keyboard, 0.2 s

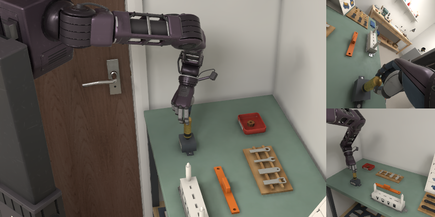R 36 1064 1471, 0 100 0, -38 0 -92, 16, tips 10 24 104, 21 54 105, 5 51 104, -8 33 50, -18 33 45. Base. Camera 2041, -2 57 82, 100 4 0

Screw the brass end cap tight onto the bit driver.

> a1 e24 x15
